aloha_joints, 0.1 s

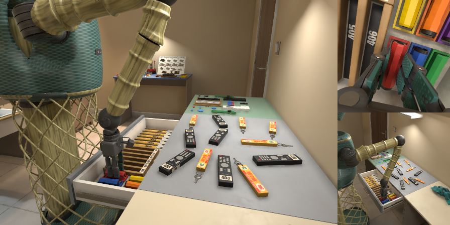R joints 103 9 -9 133 -13 31 9, 365 -317 728, 0 0 -100, -14 -99 0, 24. Torso joints 762. Base. Camera 677 -1004 1214, -12 94 -31, 99 12 -1
[1.799, 0.153, -0.154, 2.320, -0.235, 0.533, 0.159, 0.21, 0.762, 0.000, 0.000, 0.000]

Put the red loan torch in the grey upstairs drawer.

[1.788, 0.154, -0.152, 2.311, -0.234, 0.535, 0.158, 0.15, 0.762, 0.000, 0.000, 0.000]
